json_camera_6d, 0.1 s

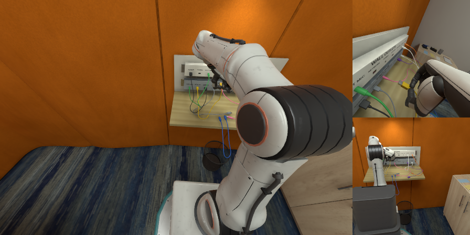R 262 -162 682, 5 51 86, 99 7 -10, 0, tips 25 55 154, 27 77 156, 9 62 95, -14 59 85, -31 57 77. Base. Camera 1418, 0 -67 -74
{"arm": {"position": [0.262, -0.162, 0.682], "rotation": [0.112, -0.857, 0.502, 0.992, 0.070, -0.102], "gripper": 0.000, "thumb": [0.025, 0.055, 0.154], "index": [0.027, 0.077, 0.156], "middle": [0.009, 0.062, 0.095], "ring": [-0.014, 0.059, 0.085], "little": [-0.031, 0.057, 0.077]}, "base": [0.000, 0.000, 0.000]}

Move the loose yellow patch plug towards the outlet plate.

{"arm": {"position": [0.256, -0.185, 0.692], "rotation": [0.111, -0.856, 0.505, 0.992, 0.069, -0.101], "gripper": 0.000, "thumb": [0.025, 0.061, 0.152], "index": [0.027, 0.072, 0.154], "middle": [0.009, 0.063, 0.094], "ring": [-0.014, 0.060, 0.083], "little": [-0.030, 0.058, 0.076]}, "base": [0.000, 0.000, 0.000]}
